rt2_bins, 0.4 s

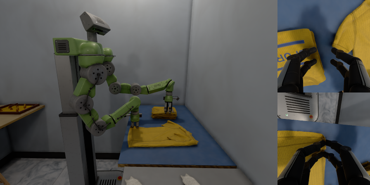R 294 80 28, -2 37 -93, -5 93 37, 0, tips 19 -1 143, 18 8 147, -18 2 146, -18 -7 146. L 597 232 88, -3 -12 -99, -36 -92 12, 38, tips 18 27 146, 18 -26 147, -18 -27 147, -18 27 147. Base. Camera 314 -956 563, 1 97 -24, 100 -2 -1

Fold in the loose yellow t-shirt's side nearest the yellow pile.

0 128 128 128 128 128 128 255 128 128 128 128 128 128 128 128 128 128 128 128 137 101 117 138 123 108 178 128 128 128 128 128 128 128 128 128 128 128 128 128 128 128
